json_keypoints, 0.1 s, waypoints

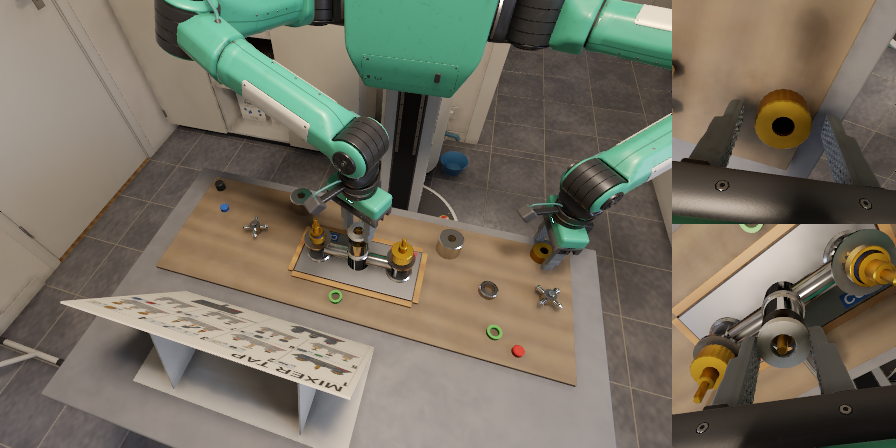R 582 -3 137, 0 0 -100, -42 -91 0, 41. L 456 376 31, 0 0 -100, -98 -19 0, 64. Base. Camera 993 107 730, -56 -21 -80, -30 95 -4
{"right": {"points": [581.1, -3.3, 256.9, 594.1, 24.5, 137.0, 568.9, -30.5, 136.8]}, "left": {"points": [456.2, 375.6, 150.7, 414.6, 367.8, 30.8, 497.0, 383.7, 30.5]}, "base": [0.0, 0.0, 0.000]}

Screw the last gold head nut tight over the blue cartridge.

{"right": {"points": [580.9, -2.0, 252.8, 592.7, 20.5, 132.8, 571.1, -25.9, 132.9]}, "left": {"points": [456.9, 376.2, 146.9, 414.7, 368.3, 27.2, 497.3, 383.6, 26.6]}}
